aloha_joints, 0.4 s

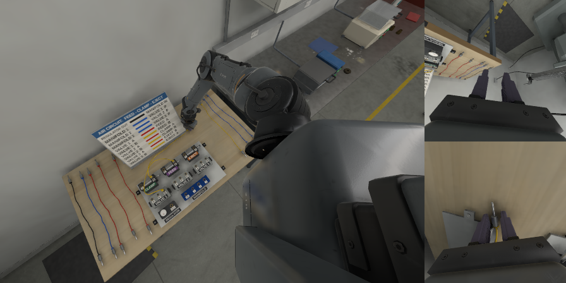R joints 47 59 -114 64 -18 -4 39, 351 -551 18, 15 -7 -99, -88 43 -17, 26. L joints -48 27 -8 130 10 -38 6, 301 277 216, 68 -1 -73, 18 97 16, 31. Torso joints 737. Base. Head -87 67. Camera 163 -58 965, 2 -39 -92, -100 -5 0
[-0.844, 0.473, -0.136, 2.267, 0.177, -0.660, 0.113, 0.33, 0.826, 1.027, -1.991, 1.125, -0.314, -0.062, 0.672, 0.27, 0.737, 0.000, 0.000, 0.000, -1.519, 1.173]

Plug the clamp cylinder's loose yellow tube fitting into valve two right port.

[-0.844, 0.473, -0.136, 2.268, 0.176, -0.660, 0.113, 0.33, 0.826, 1.028, -1.992, 1.132, -0.314, -0.076, 0.673, 0.00, 0.737, 0.000, 0.000, 0.000, -1.519, 1.173]
